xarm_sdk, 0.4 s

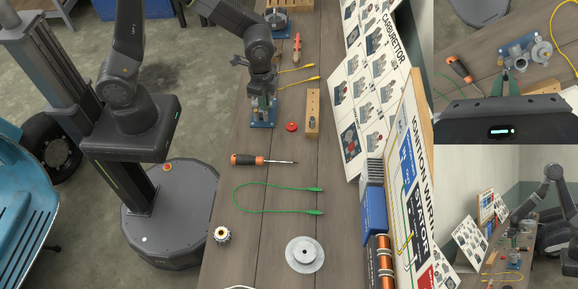R 498 29 930, 0 0 -100, 32 95 0, 11. Base. Camera 635 -717 1732, -25 57 -78, 97 18 -18
arm.set_servo_cartesian([497.8, 29.2, 930.2, -180.0, -0.1, 161.1])
arm.set_gripper_position(88)
base.move(0.0, 0.0, 0.0)

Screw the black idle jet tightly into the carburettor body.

arm.set_servo_cartesian([497.2, 29.0, 928.1, -179.9, -0.1, 162.1])
arm.set_gripper_position(3)
base.move(0.0, 0.1, 0.0)
